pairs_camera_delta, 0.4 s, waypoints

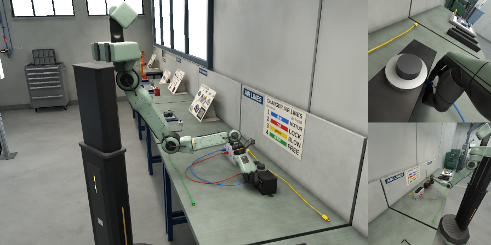R 358 320 1577, 18 90 40, 23 36 -91, 8, tips 21 36 128, 24 72 132, 8 54 75, -14 52 67. Base. Camera 848, -3 -95 -32

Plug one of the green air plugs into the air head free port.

position x=-1 y=-9 z=-3 grip=-2 thumb thumb_x=+1 thumb_y=+2 thumb_z=+0 index index_x=+0 index_y=+3 index_z=-1 middle middle_x=+0 middle_y=-2 middle_z=+10 ring ring_x=+0 ring_y=-2 ring_z=+8 | base forward=+0 left=+0 turn_left=+0.0
